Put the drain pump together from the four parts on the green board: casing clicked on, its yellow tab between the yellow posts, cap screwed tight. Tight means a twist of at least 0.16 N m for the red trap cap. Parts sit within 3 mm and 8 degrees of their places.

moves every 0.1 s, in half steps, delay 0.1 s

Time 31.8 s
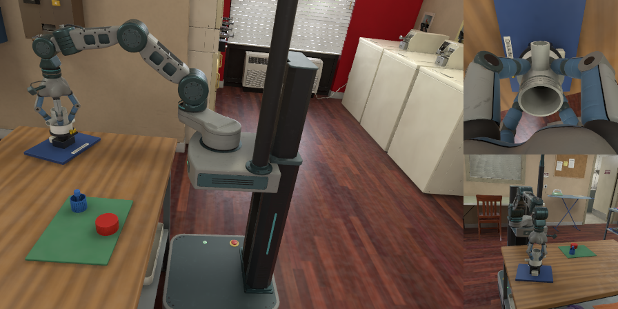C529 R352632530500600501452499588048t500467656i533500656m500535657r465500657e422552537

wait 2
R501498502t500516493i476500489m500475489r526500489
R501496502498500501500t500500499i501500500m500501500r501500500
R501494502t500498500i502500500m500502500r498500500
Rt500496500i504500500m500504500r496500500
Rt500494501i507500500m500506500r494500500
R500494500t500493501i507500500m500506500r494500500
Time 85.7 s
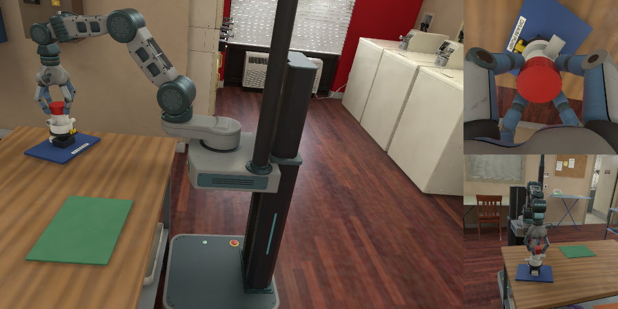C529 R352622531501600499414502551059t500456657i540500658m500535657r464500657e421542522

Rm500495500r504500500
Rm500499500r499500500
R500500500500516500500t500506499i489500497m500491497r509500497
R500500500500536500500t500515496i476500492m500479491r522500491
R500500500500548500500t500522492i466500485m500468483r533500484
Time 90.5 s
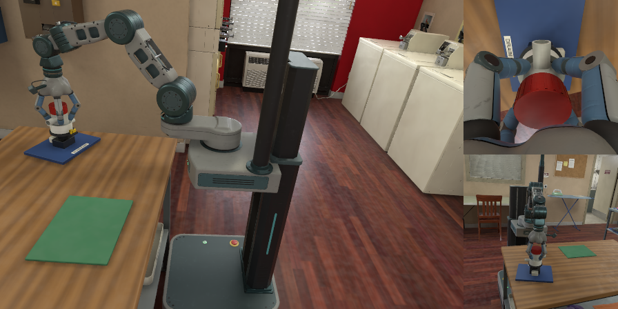C529 R352632530499600500452499588049t500467656i534500657m500535657r467500656e420543519

R498532501
hold
R498530501
R498520501
R498510501
R498502501
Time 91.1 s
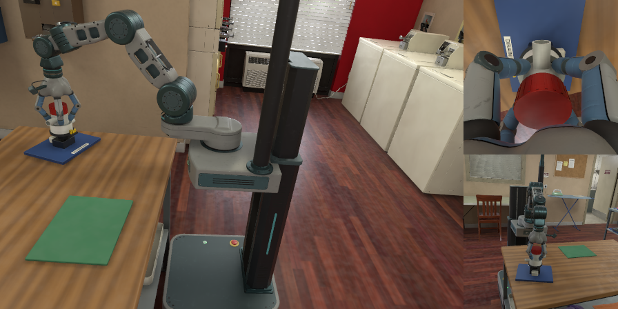C529 R352632530499600501452499588049t500468656i534500657m500535657r467500656e420543519

R499494502
R499492502
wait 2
R498496501t500516493i476500489m500476489r525500489
R498498501t500499500i499500500m500501500r499500500
Rt500498500i502500500m500502500r498500500
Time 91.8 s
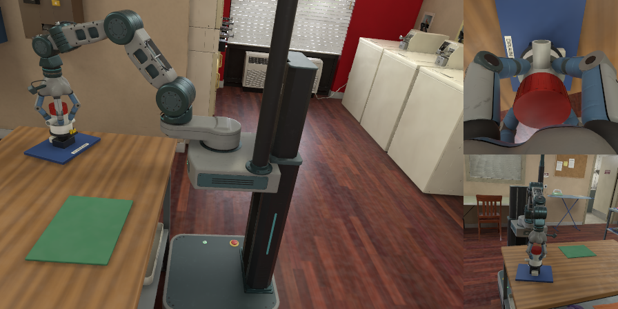C529 R352632530500600500452500588051t500466656i535500657m500536657r466500657e420543519

Rt500496500i504500500m500504500r496500500
Rt500491500i509500500m500509500r491500500
R501498502t500490501i509500500m500509500r490500500
R500492500i506500500m500505500r493500500
R500484500498498501500
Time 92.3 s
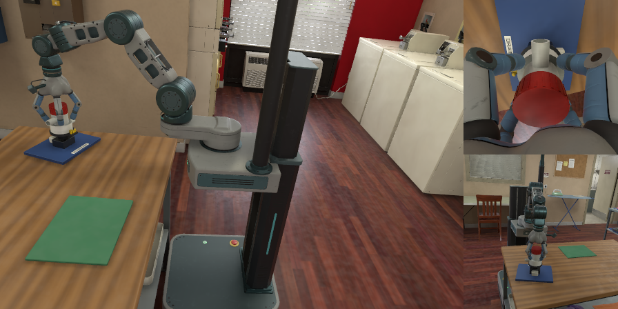C529 R352631530500600500452500588071t500455657i545500657m500545657r455500657e420543519

R500474500
R501466502500500500500
R502464499
R500466500t500503500i497500500m500497500r503500500
R500478500t500506499i492500499m500492499r508500499
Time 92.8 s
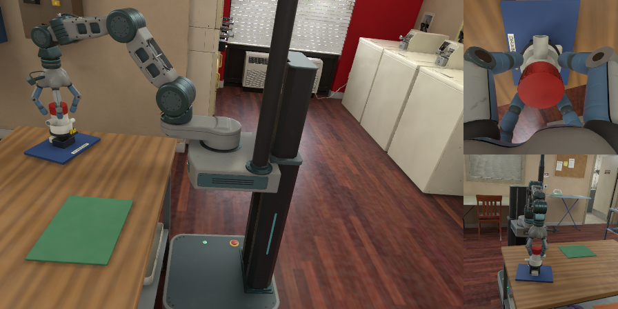C529 R352623530500600500452500588072t500454657i545500657m500545657r454500657e422542519

R500488500t500504500i496500500m500496500r504500500
Rt500504500i496500500m500496500r504500500
Rt500504501i497500501m500497501r503500501
Ri496500501m500496501r504500501
Rt500505500i496500500m500496500r504500500
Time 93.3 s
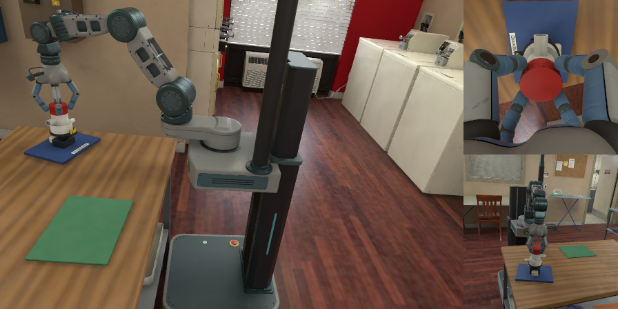C529 R352621530500600500452500588058t500461658i539500657m500539657r461500657e422541519

Rt500506500i495500500m500499500r505500500
Rt500504498i494500498m500494498r506500498
Rt500512495i481500493m500481493r519500493
Rt500519491i470500486m500469486r530500486
Rt500522491i466500484m500466484r533500484
R500500500500506500500
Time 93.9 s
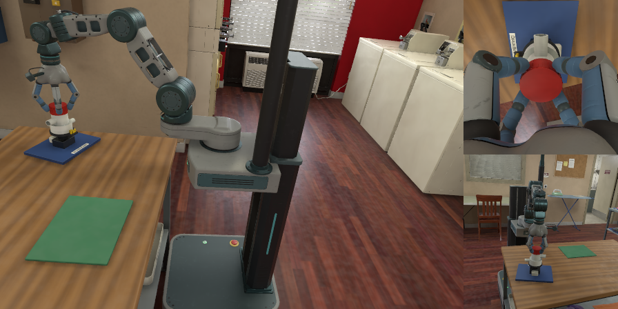C529 R352621530500600500452500588052t500465657i535500657m500536657r464500657e422541519

R500500500500518500500
R500500500500528500500
R500500500500496500500m500467485
hold
hold
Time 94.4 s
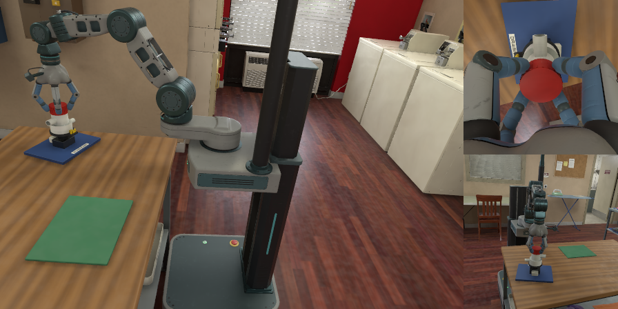C529 R352621530500600500452500588052t500465656i535500657m500536657r464500657e422541519

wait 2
Rt500515495i476500491m500476491r524500491
Rt500504499i493500498m500493498r507500498
Rt500499500i501500500m500501500r499500500
Rt500497500i503500500m500503500r497500500
R500498500500502500500t500495500i506500500m500505500r495500500
R500496500t500498500i502500500m500502500r498500500
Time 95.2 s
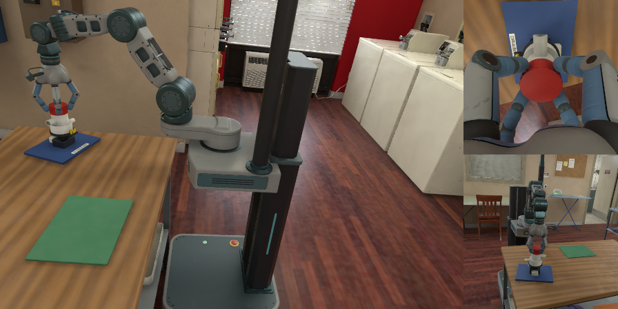C529 R352621530500600500453500589056t500463657i538500657m500539657r462500657e422541519

R500484500501500502500t500491500i509500500m500509500r491500500
R502470499501500504500t500486500i513500500m500513500r487500500
R506456498503500516500r488500500
R510448499504500526500i508500500
R522444498505500536500
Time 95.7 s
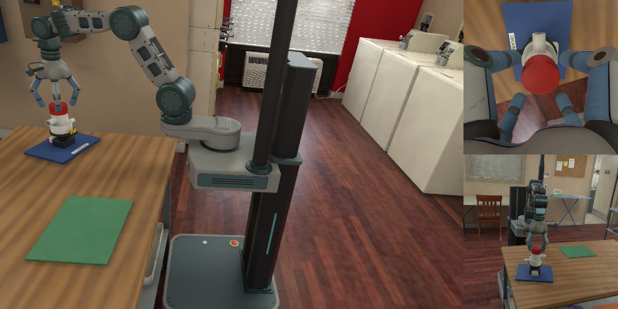C529 R353614530492600501454495589085t500448657i551500657m500552657r449500657e430536517

R536446494506500540500r498500500
R552452491506500542500t500499501
R560458491508500541500
R564468489506500536500
R560478491504500528500
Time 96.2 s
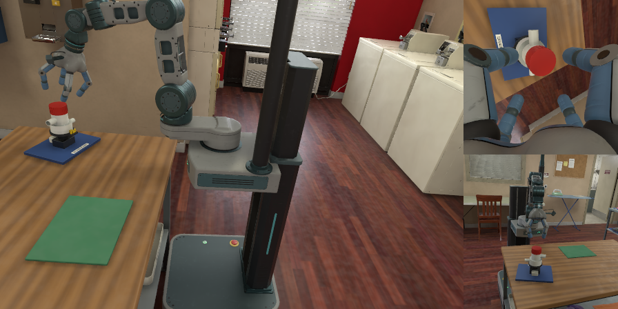C529 R363601528456590507460474588089t500446658i554500657m500554657r446500657e464527509

R546486493503500518500
R530492495503500511500
R514498498
hold
hold
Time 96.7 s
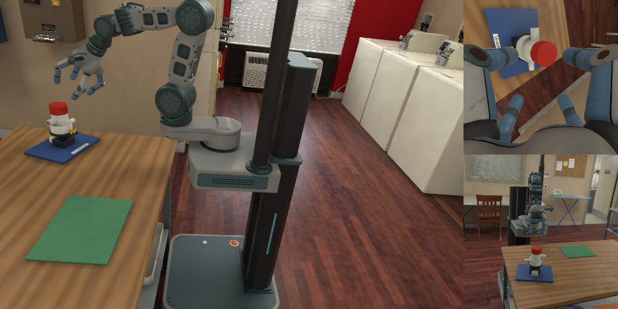C529 R372598527444583509464466587089t500446658i554500657m500554657r446500657e476528506

R500500500
hold
hold
hold
hold
